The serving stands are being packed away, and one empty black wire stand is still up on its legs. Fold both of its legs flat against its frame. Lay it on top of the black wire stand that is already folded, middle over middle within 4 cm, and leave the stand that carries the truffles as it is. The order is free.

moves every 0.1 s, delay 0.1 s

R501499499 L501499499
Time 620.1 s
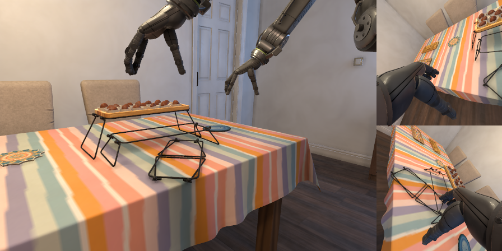C513 R546516453500600500400500510081t513490603i518589604m503590605r489590602l476588586e612415432 L483499370500600500600500490081t513510603i518411604m503410605r489410602l476412586e524455293

Re502502503
Re508505506
Re511507508
Re511508508
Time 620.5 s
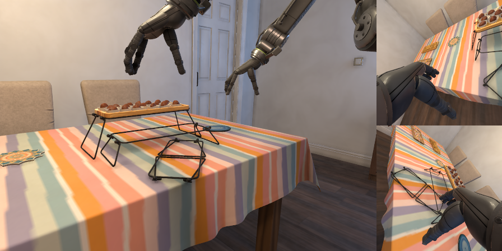C513 R546516453500600500400500510081t513490603i518589604m503590605r489590602l476588586e613415433 L483499370500600500599500490081t513510603i518411604m503410605r489410602l476412586e524455293

hold
Re508506506
hold
Re508507506
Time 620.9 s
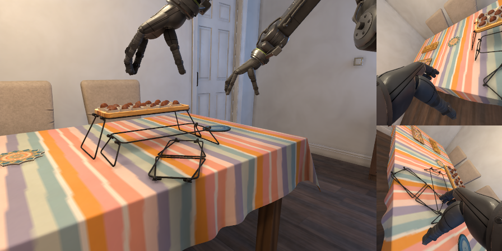C513 R546516453500600500400500510081t513490603i518589604m503590605r489590602l476588586e616417435 L483499370500600500599500490081t513510603i518411604m503410605r489410602l476412586e524455293

hold
Re507507506
hold
R500500500t500502501i500498501m500497500r500497500l500498501e507509508
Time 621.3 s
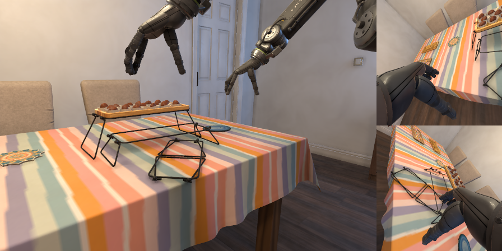C513 R546516453500600500400500510081t513490603i518589604m503590605r489590602l476588586e619419436 L483499370500600500599500490081t513510603i518411604m503410605r489410602l476412586e524455293

R496503505500497500500t500508501i500492501m500492500r500492500l500494503
R489508513501493500500t500511501i500488501m500488500r500488500l500492504
R481514522501488500500t500512500i500488500m500488500r500488500
R475519530501484500500t500512500i500489500m500488500r500488500l501494503
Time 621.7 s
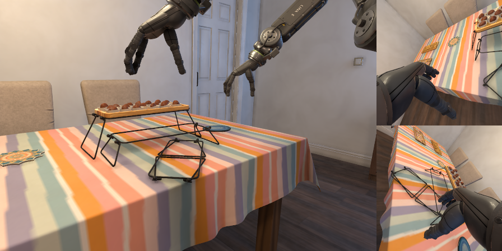C513 R543518455500600500400500505067t513499605i518578606m503580605r490580602l476581589e621423440 L483499370500600500599500490081t513510603i518411604m503410605r489410602l476412586e524455293

R471523535500481500500t500512500i500489500m500488500r500488500l501491502
R468525538500480501500t500514500i500489500m500488500r500488500l500490502
R467525539500479501500t500504500i500496500m500495500r500495500l500491500
R466525540501478501500t501511498i500495499m500498499r500495500l499493499e477583530
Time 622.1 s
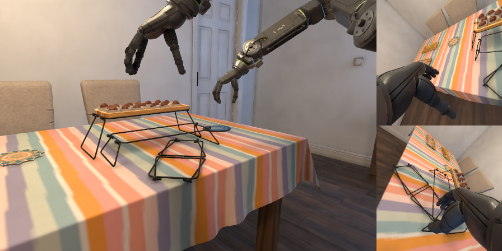C513 R533526467501600499401501483038t513514605i518565606m503565605r490565602l477569593e618442454 L483499371500600500599500490081t513510603i518411604m503410605r489410602l476412586e524455293

R465525540501478501500t500499500i500497500m500498500r500498500l499502499e474602523
R468526542501479501500t500503500i500496500m500495500r500496500l500503499e466623510
R473529541501482501500t500509499i500494500m500497500l500497499
R476532535500484500500t502526492i500486497m500493498
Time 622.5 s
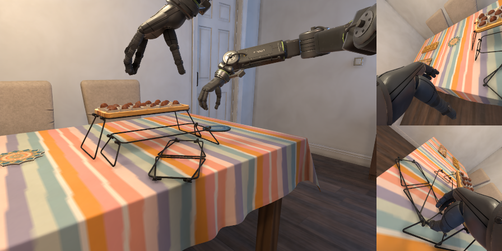C513 R521534482499600500409499458031t513517604i518561605m503561605r490561602l477568592e609474462 L483499370500600500599500490081t513510603i518411604m503410605r489410602l476412586e524455293

R479532521500487499500t500501500i500499500m500499500l500499500
R482530510501490499500t499491502i500504501l500498500e445520484
R490525504e465505491
R496519502i500503500l500498500 L502499498
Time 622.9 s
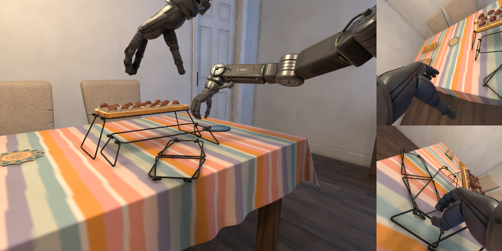C513 R514545489500600498416499446024t513523604i518558605m503559605r490560602l477563592e590497457 L483499370500600500599500490081t513510603i518411604m503410605r489410602l476412586e524455293

R500511501502499500500
hold
hold
hold
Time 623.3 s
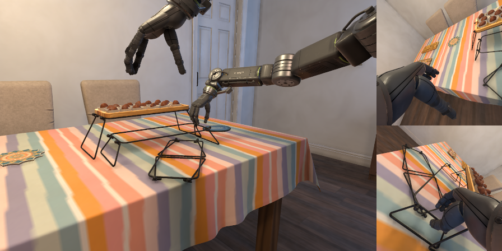C513 R513550490500600500417500444028t512519604i518560605m503560605r490560602l477562592e585497456 L483499370500600500599500490081t513510603i518411604m503410605r489410602l476412586e524455293

hold
hold
hold
R503498498
R503497497
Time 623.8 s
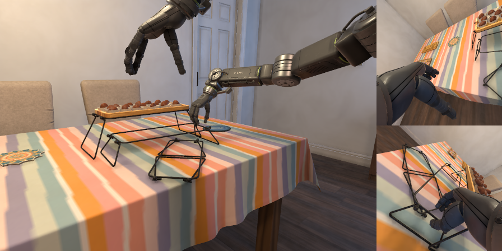C513 R513550490500600500417500444028t512519604i518560605m503560605r490560602l477562592e585497456 L483499370500600500599500490081t513510603i518411604m503410605r489410602l476412586e524455293

hold
R502498498
hold
hold
R501504498t500501500m500499500r500499500l500499500
